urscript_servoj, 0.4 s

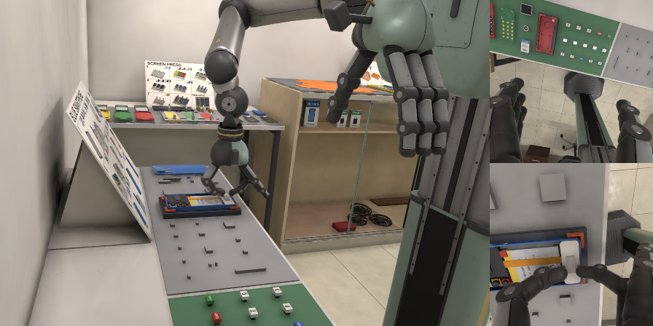R joints 74 60 -110 119 -64 -21 -26, 360 -290 896, -3 0 -100, -99 16 3, 10, tips 0 -14 128, 23 94 137, 0 13 130, -23 96 135. L joints 138 40 -126 131 -65 25 -95, 408 197 1191, 0 0 -100, 0 -100 0, 126, tips 0 76 145, 23 -74 147, 0 -74 147, -23 -74 147. Torso joints 879. Base. Camera 769 556 1282, -45 -84 -30, -89 44 9
servoj([1.2999, 1.0460, -1.9195, 2.0711, -1.1185, -0.3681, -0.4534]) # right
rq_move(235) # right
set_thumb([0.000, -0.014, 0.128]) # right
set_index([0.023, 0.094, 0.137]) # right
set_middle([0.000, 0.013, 0.130]) # right
set_ring([-0.023, 0.096, 0.135]) # right
servoj([2.4028, 0.7034, -2.2026, 2.2920, -1.1402, 0.4280, -1.6585]) # left
rq_move(0) # left
set_thumb([0.000, 0.076, 0.145]) # left
set_index([0.023, -0.074, 0.147]) # left
set_middle([0.000, -0.074, 0.147]) # left
set_ring([-0.023, -0.074, 0.147]) # left
set_torso([0.879])
set_base([0.000, 0.000, 0.0000])

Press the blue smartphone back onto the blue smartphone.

servoj([1.3259, 1.0812, -1.9158, 2.0793, -1.1363, -0.3432, -0.5415]) # right
rq_move(204) # right
set_thumb([0.000, -0.024, 0.129]) # right
set_index([0.023, 0.102, 0.129]) # right
set_middle([0.000, 0.023, 0.130]) # right
set_ring([-0.023, 0.102, 0.129]) # right
servoj([2.4026, 0.7031, -2.2023, 2.2926, -1.1400, 0.4276, -1.6574]) # left
set_base([0.000, 0.000, 0.0001])
